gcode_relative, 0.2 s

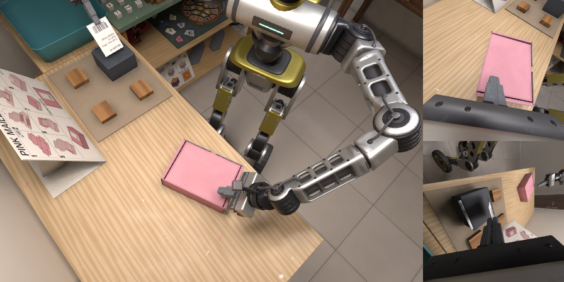R 221 -570 186, 31 67 -67, 22 63 74, 0. L 529 79 114, 4 -67 -74, -100 -5 0, 0. Base. Camera 769 105 920, -41 -14 -90, -46 89 7

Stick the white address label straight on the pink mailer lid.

T1 G91 G1 X31.9 Y2.5 Z0.1 A1.1 B-1.3 C-5.7 S0.1
